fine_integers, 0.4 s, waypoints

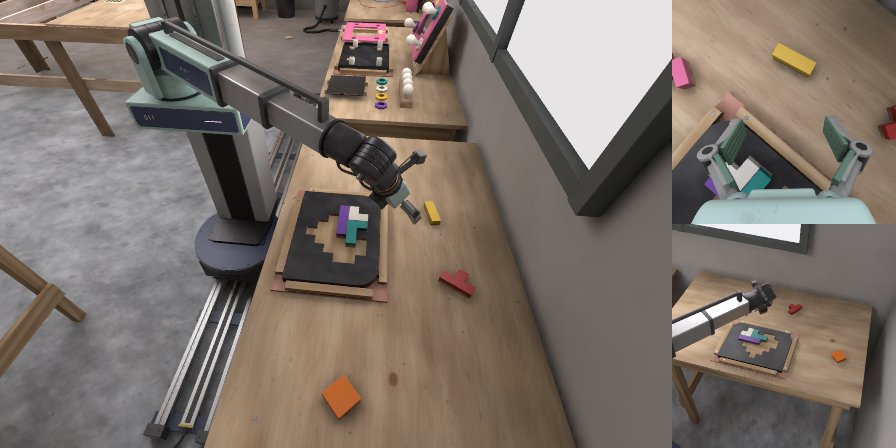R 392 705 78, -35 38 -86, 74 67 0, 95. Camera 977 604 642, -67 -8 -74, -11 99 0
39167,70490,7806,-10646,-24032,-2979,9457

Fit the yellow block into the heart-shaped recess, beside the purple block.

33896,77605,6833,-16405,-20379,-5167,9459
